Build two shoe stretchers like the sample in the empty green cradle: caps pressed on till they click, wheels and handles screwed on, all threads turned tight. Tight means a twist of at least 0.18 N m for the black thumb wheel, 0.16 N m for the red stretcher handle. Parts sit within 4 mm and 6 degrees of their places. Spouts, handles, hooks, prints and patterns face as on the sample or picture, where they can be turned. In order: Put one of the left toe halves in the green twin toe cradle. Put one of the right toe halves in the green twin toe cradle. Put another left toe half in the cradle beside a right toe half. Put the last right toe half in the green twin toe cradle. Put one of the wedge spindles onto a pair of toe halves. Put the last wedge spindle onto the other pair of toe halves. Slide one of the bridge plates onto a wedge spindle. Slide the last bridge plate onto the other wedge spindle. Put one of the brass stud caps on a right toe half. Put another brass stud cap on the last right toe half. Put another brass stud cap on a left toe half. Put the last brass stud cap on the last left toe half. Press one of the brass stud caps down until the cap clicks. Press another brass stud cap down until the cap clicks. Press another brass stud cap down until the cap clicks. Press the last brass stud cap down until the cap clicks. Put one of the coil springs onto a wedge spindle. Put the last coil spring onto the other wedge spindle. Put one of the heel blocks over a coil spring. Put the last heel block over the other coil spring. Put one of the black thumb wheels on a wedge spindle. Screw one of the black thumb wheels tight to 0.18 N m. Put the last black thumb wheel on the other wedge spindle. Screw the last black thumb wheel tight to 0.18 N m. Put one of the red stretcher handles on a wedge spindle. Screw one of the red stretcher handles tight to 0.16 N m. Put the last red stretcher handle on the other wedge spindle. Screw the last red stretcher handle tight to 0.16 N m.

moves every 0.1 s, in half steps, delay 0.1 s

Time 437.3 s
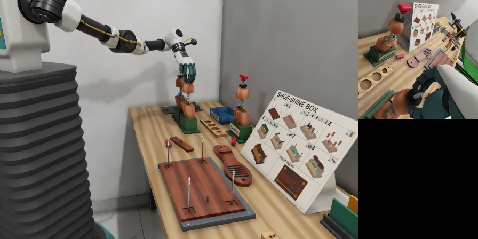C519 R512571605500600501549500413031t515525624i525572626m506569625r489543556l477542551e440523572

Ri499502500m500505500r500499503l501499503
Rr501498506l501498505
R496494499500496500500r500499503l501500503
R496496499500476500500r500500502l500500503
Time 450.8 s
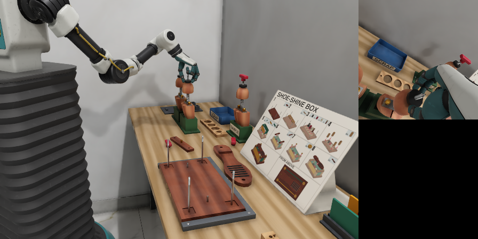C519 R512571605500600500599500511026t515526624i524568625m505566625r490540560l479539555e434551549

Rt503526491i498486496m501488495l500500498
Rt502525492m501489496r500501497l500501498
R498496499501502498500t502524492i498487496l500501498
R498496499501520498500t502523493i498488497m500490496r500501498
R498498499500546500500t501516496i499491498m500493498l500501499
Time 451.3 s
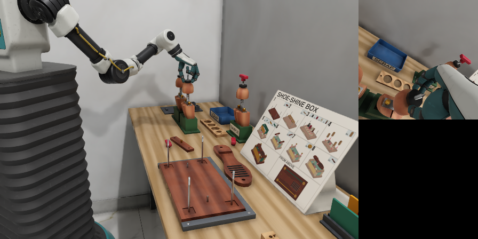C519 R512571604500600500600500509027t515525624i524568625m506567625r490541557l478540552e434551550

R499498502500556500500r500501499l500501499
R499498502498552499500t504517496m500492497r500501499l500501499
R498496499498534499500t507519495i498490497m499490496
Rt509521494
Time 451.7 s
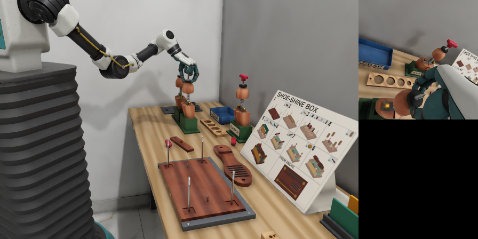C519 R512571605500600500596500472026t510526624i525567625m507567625r490542556l478542551e433546557

Rt510520494
Rt511521494i498490497
R497496500500502500500
R497496500500512500500t511521494i497489497
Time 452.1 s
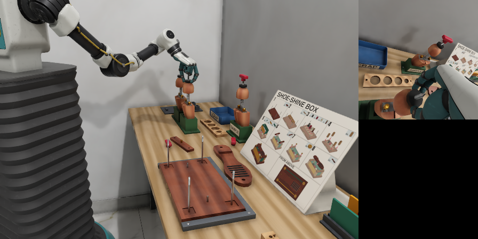C519 R512571605500600500595500470025t511527624i525567625m506566625r490543556l478542551e433546557

R494496501500526500500
R494496501500532500500
R497496500500530500500t513521494
R497496500500520500500
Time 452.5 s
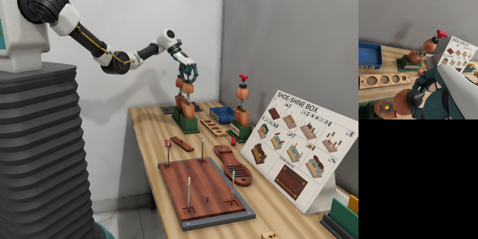C519 R512571605500600500589500454025t509527623i524567625m506566625r490543556l478542551e434542561

Rt515521494
hold
hold
R497498500500516500500t516521494
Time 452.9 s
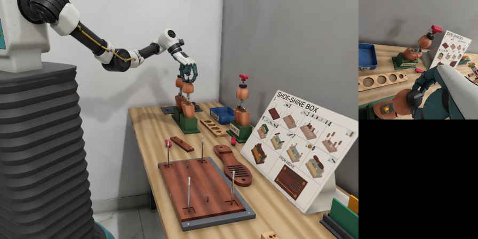C519 R512571605500600500586500449025t510527624i524567625m506566625r490543556l478542551e434541562

R497498500500528500500
R497496500500522500500
hold
hold
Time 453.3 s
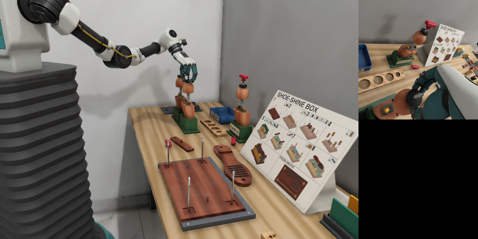C519 R512571605500600500579500439025t511526624i524567625m506566625r490543556l478542551e435538564

Rt511516496i498491497m500494498
Rt504505499i499497499m500498499
Rt500499500i500501500m500501500
Rt501497500i500503500m500503500
Rt502495500i500505500m500505500
Rt504495500i499506500m500506500r500500503l501499504
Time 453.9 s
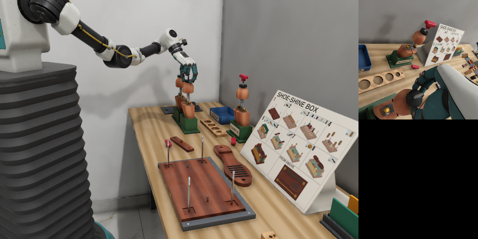C519 R512571605500600500579500439031t510523624i525570625m506569625r490543556l478542551e435538564

Rt504496500i499503500m500505500r500499504l500499503
Rt503498500r500498507l501498506
Rr500499504l500500503
Rt501501500r500500504l500500503
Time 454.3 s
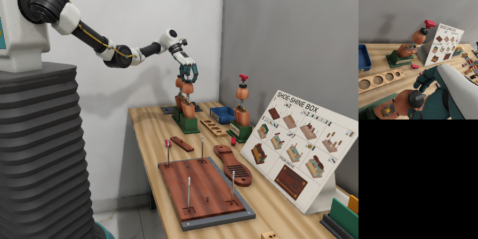C519 R512571605500600500579500438040t514519624i524574625m506574625r490541560l478540555e435538564

Rr500500502l500500502
Rr500500502
Rr500500502
Rt500497500i500502500m500502500l500500501
R497490498r500499501
R496482499i500502500
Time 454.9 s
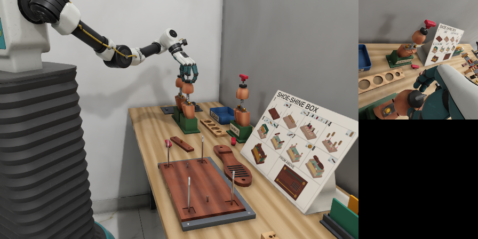C519 R512571605500600500579500438041t515519624i524575625m506575625r490541566l478540559e435538564

R497470500l501499501
R497458500
R497452498
R496454499
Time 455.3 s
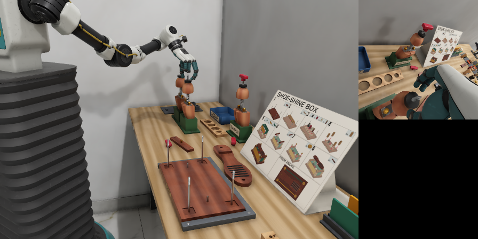C519 R512565605500600500579500438044t514517624i524576625m506576625r490540566l479539560e436536565

R497466500
R497478500
R497488498
R497492498
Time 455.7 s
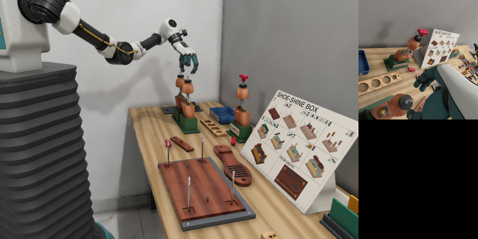C519 R512559605500600500579500438044t514517624i524576625m506576625r490540566l479539560e437534566

hold
R497496500
hold
R496496499t501505500i500495500m500496500
R493494489500496500500
R489496478499494502500i500495500m500496500
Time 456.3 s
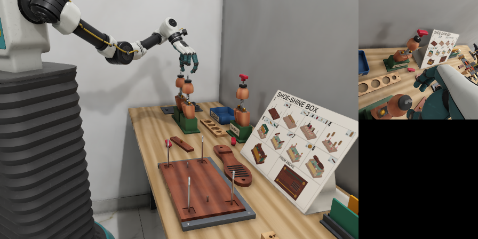C519 R512559605500600500579500439039t515519624i524574625m506574625r490540566l479539560e437535566

R483508463498488503500t500499500i501500500m501500500
R478524451496482505500t500506500i500497500m500497500r500500499l500500499
R473548440495478506500t500502500i500499500m500498500r499500500l500501500
R473566440496474505500t500506499i499496499m500497499r500500499l500500499
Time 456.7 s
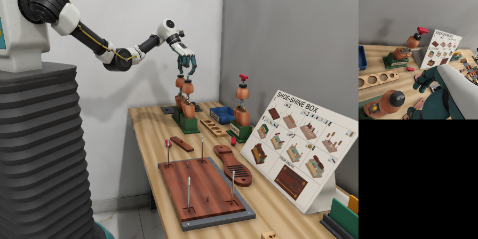C519 R509561598498600498584501446035t515522624i524571625m506572625r490540566l479539560e435542560

R472578439498468503500t500498500i500501500m500501500r500500501l500500501
R469580439500462503500t500498501m500500501
R467578435502458501500
R467574433503456500500
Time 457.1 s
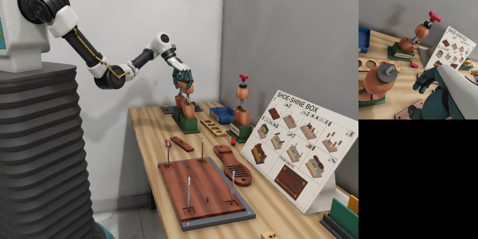C519 R503580583496600496595503470032t515523624i524570625m506571625r490540566l479539560e428561534

R466570427506454499500
R465566426508454499500l500500499
R466566427507460498500
R468572431505466497500
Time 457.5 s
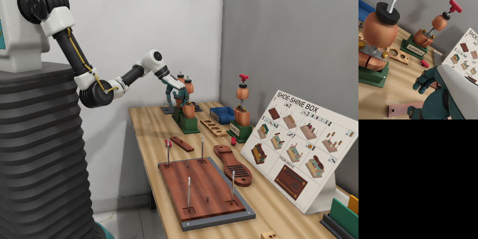C519 R496595567498600499600503504032t515523625i524570625m506570626r490540566l478539560e423566502

R471576433502474497500
R475574439501478498500
R480568448500482497500
R484558459498488499500
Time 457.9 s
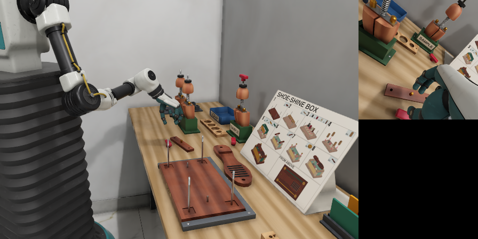C519 R491610555499600500598501521032t515523625i524570625m506570626r490540566l478539559e419563484

R490538471498492499500
R493522484500494500500
R497508495
R498502499
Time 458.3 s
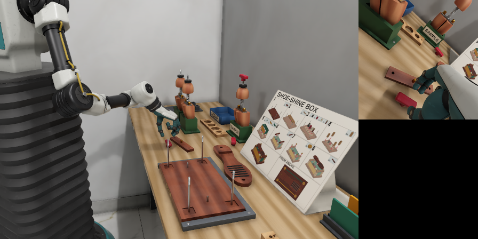C519 R488619548500600500596500529032t515523625i524570625m506570626r490540566l478539559e416561477

hold
hold
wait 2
R499498504
R501498506
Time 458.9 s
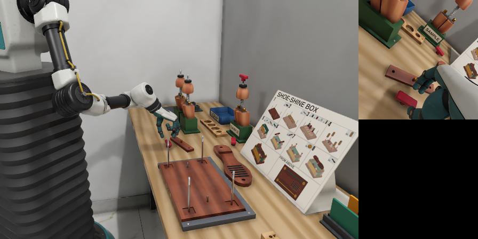C519 R489620548500600500596500529032t515523625i524570625m506570626r490540566l478539559e416561477

hold
hold
hold
R499506502
R499516504
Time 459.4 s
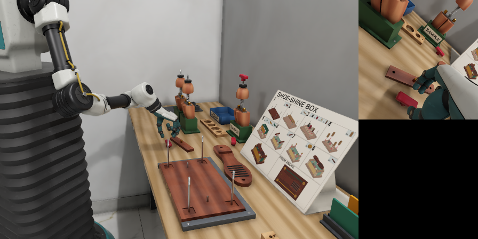C519 R489620548500600500596500529032t515523625i524570625m506570626r490540566l478539559e416561478

R499526504500498500500
R500532503
R499530502
R499522502
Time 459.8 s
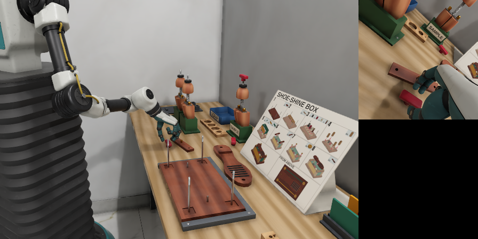C519 R489626548500600500596500530032t515523625i524570625m506570626r490540566l478539559e414563481

hold
R499500502
hold
Rt500513500i500489500m500488500
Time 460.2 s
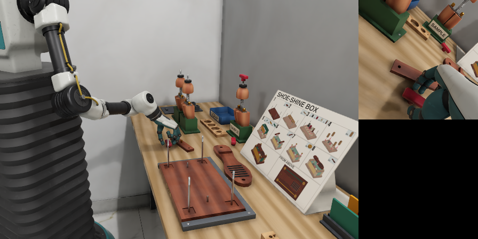C519 R489629548500600500595500530032t515523625i524570625m506570626r490540566l478539559e414563481

Rm500487500
Rt500511500i500489500m500492500
Rt500505498i499499499m500498498r500500499
Rt501512495i499497498m500496496r500500497l501500498
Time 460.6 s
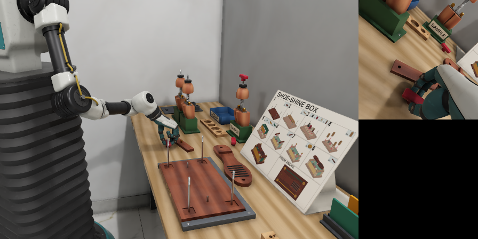C519 R489628548500600500596500530017t515530626i524562626m506562626r490540566l478539559e414563481

Rt502518493i498494497m500492495
R500494503r500500497l501501497
R500484503i499491498m499491497r500500497
R499470502r500500497l500500498
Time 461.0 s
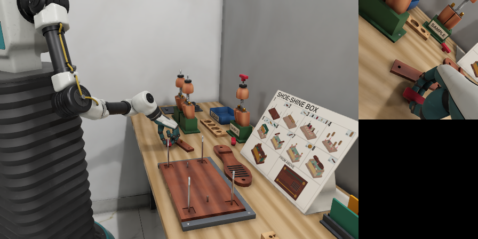C519 R489627549500600500596500530015t515532624i523563625m507562625r490540563l479540556e414563481

R497458500r500500497l500500498
R499458502
R500464503r500500497l500501498
R499478502
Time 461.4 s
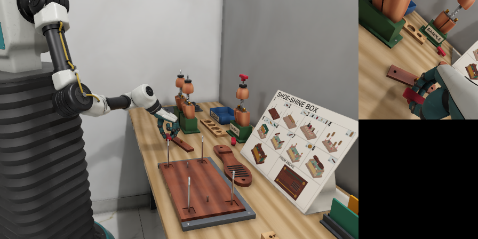C519 R489620548500600500596500530015t515532624i524562626m506562625r490540559l479540554e417561477

R499490502t501516495r500501498l500501498
hold
hold
R501488508r499501499l500501499
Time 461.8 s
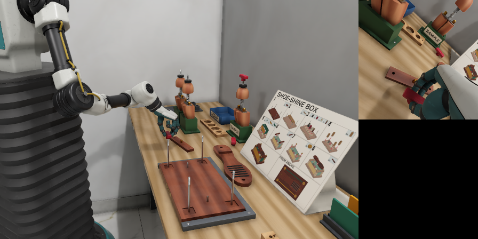C519 R489619548500600500596500530015t515532624i524562626m506562625r490541558l478541552e417560477

R503478515
R509460527
R512442536r500502499
R517426549500502500500
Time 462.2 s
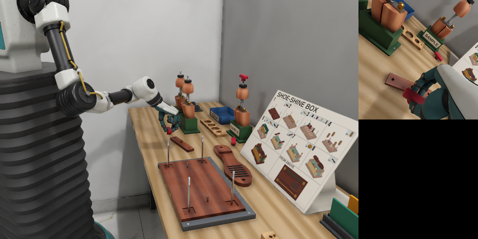C519 R491611553500600500596500530015t515532624i524562626m506562625r490542557l478542551e420561480

R519416559
R522412566499502502500
R523414567502502501500
R525416571503502500500
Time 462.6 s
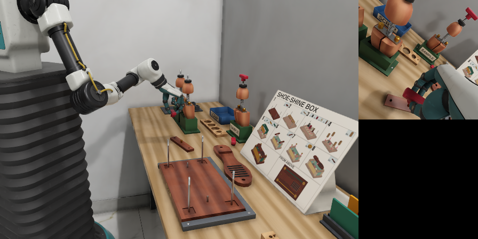C519 R496593566499600501596500528015t515532624i524562626m506562625r490543556l478542551e427563495

R527422572501502498500
R527422572502504497500
R525420571502504497500
R525414568502504497500
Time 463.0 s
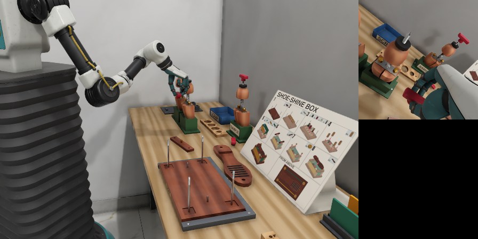C519 R501577582501600502597499525015t515532624i524562626m506562625r490543556l478542551e432562517

R523412564502504497500
R521412560500506497500
R522414559500506497500
R525432558500506497500
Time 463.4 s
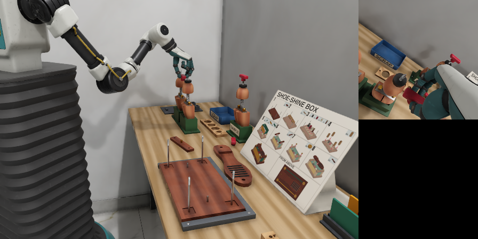C519 R507559595502600503598497522015t515532624i524562626m506562625r490543556l478542551e436555539

R525458556500506500500
R519482541500506500500
R513492526
R503496512
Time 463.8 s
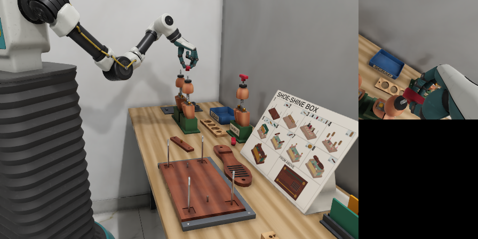C519 R512554605502600502598497518015t515532624i524562626m506562625r490543556l478542551e438548550

hold
hold
hold
R498498499
hold
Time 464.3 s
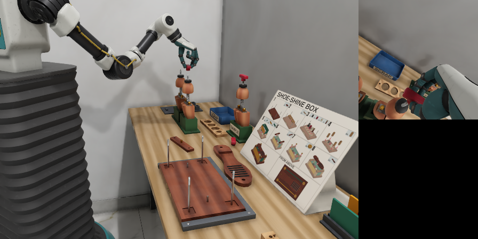C519 R512553605503600503598497518015t515532624i524562626m506562625r490543556l478542551e438547551

R497500498
R493506497503502500500
R491512495
R493520497501502498500
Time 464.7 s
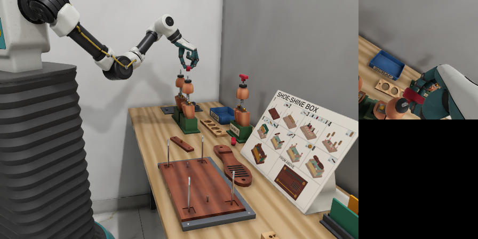C519 R511555605503600504598497517015t515532624i524562626m506562625r490543556l478542551e437549549

R494520498
R496518499501500498500t502515495i498491496m500492497
R497510500
hold
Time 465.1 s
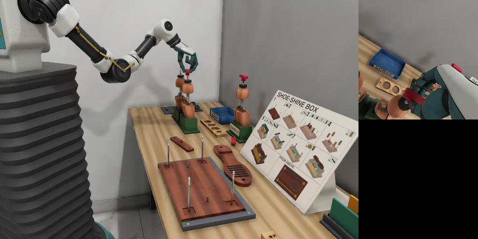C519 R511560605504600504598495517015t515532624i523562625m506562625r490543556l478542551e435551548

hold
R498500499495540506500t502517495
R500500500494578511500t502518494i499490497m499491496
R498500503495594509500
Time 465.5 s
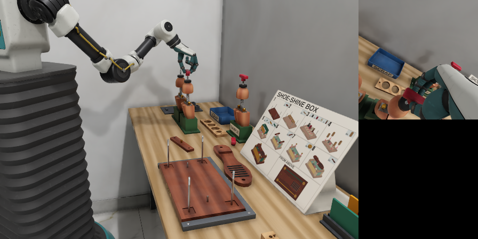C519 R511560604501600502600499498015t515532624i523562625m507562625r490543556l478542551e435546555

R496500502498596503500
R496498499497596500500
R494498498497590500500t502515496i499493498m500493498
R494498498499558502500t501506499i500497499m500497499
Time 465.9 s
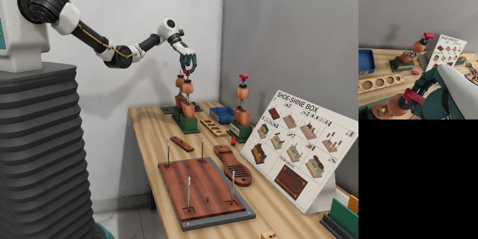C519 R511560605500600501581501441015t514532624i524562625m506562625r490543556l478542551e436536565

R496496499500520500500t500499500i500501500m500501500
Rt500497500i500503500m500503500
Rt500495500i500505500m500504500
Rt501495500i500506500m500506500r500498504l500500502
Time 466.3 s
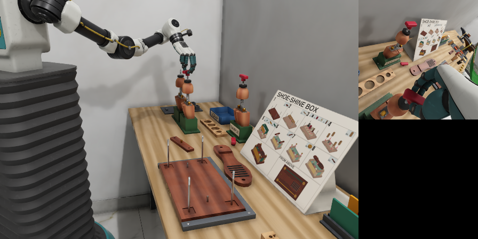C519 R511560605500600501564500423020t514529624i524564625m506564626r490543556l478542551e438529569

Ri500504501m500504500r500499504l501498505
Rr500497504l500499503
Rr500499505l501498505
R497494498r500499505
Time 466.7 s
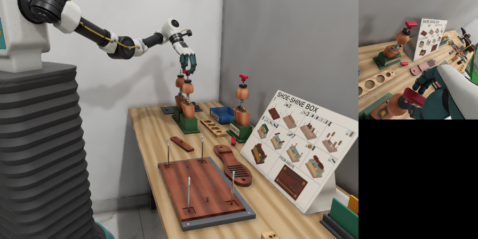C519 R511560605500600501564500423029t515525624i524569626m506569626r490540561l478541555e438529569

R495494496r500501503
Rr500500502l500500502
R494496498
Rr500500501
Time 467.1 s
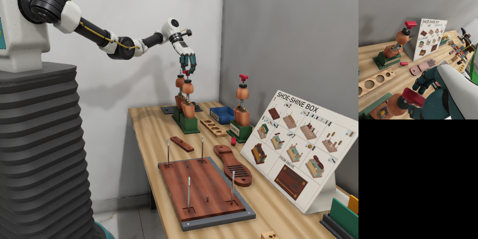C519 R511559604500600501564501423029t515525624i524569626m506569626r490540565l479539559e438530569

hold
R498490499500498500500m500499500
R499480502500492500500
R500472503498480499500
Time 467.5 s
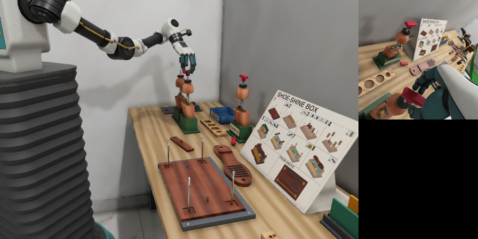C519 R511559604500600500565501424029t515525624i524569626m506569626r490540566l479539560e438530569

R499474502498462499500
R497480498500442500500
R497490498500416500500
R497494498500400500500
